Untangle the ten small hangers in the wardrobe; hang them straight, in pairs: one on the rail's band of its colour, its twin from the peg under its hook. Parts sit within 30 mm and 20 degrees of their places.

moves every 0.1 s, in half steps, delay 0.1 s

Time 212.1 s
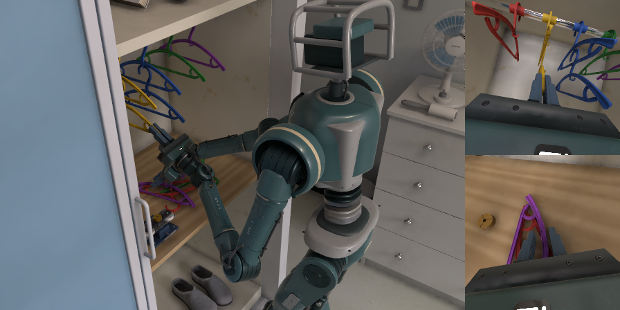C533 R420765605428568512511494599028e531702591 L436675558430446546556499583005e504732469

R500500500500500500472 L500500500500498500519
hold
hold
hold
hold
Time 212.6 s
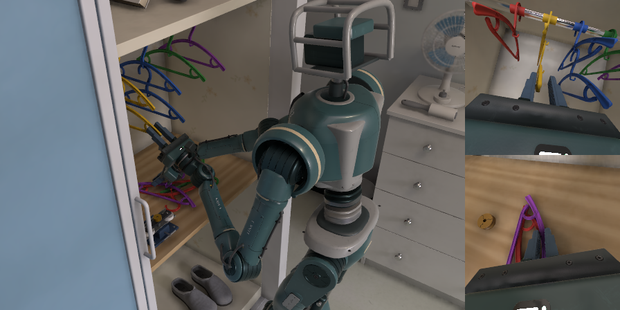C533 R420765605428568512511494599011e531702591 L436675558429446546555499584024e504733470

hold
R500498500 L500500498500500500512
R500492500 L507506495
R500482500 L518512489
R500466500 L532524479
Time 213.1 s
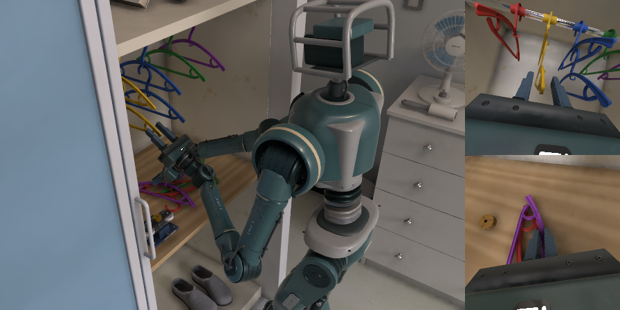C533 R420764605428568512511494599010e531703591 L437676557429446546555499584036e505733469

R500454500 L541530472
R500460500 L536528476
R502474500 L525518484
R500488500 L511510494
R500494500
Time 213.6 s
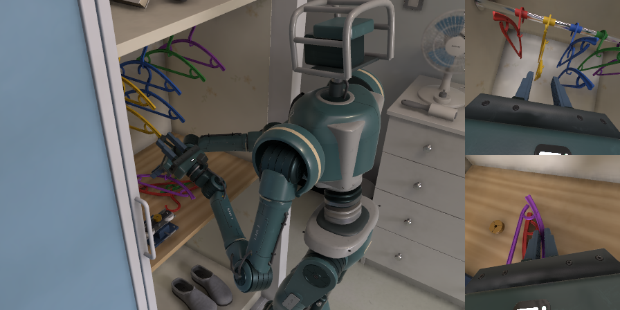C533 R421755605428568513512494599010e535708593 L445682552429446546555499583036e511732461

hold
R500500500 L500500500
hold
hold
hold
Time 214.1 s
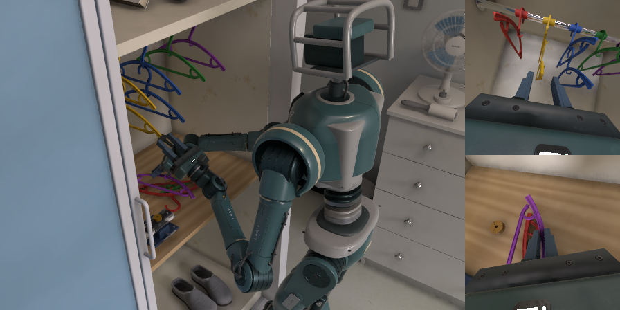C533 R421755605428568513512494599010e535708593 L445682552429446546555499583036e511732460

hold
R499494492502492502500 L502504498501502496500
R499486482501482508500 L502512498502504490500
R499474467504466515500 L507524497506508479500
R502466454507452519500 L511536498509512469500
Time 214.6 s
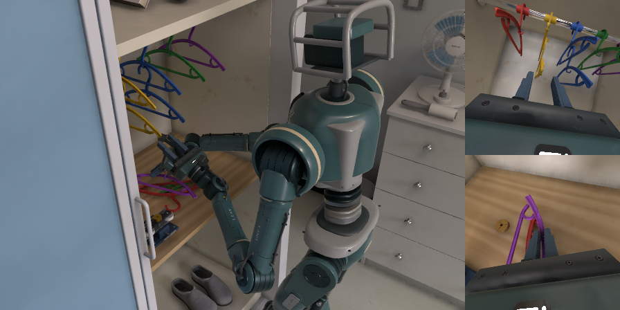C533 R420753602424565507503494600010e536709594 L446683552428449547557496582036e513732460

R504456440513438518500 L517550497511518459500e530498477
R509454433516428515500 L519560493513522456500
R515456434519420507500 L526566492516526452500
R525460437522416502500 L530568491516530450500
R536464443521414495500 L534566489518532450500
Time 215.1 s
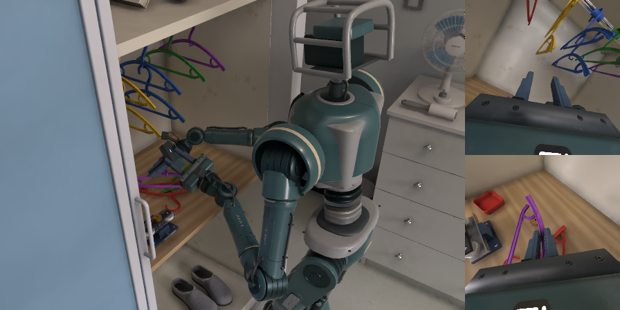C533 R423743586426559468448479583010e540711601 L451698550423473557563463568036e520731453

R545468449519414493500 L535564487518530454500
R554468454513414494500 L539564486518530454500
R562468457506416499500 L543562483519528457500
R574466459495416505500 L548560480519526457500
R581464463488418510500 L551560476519524457500
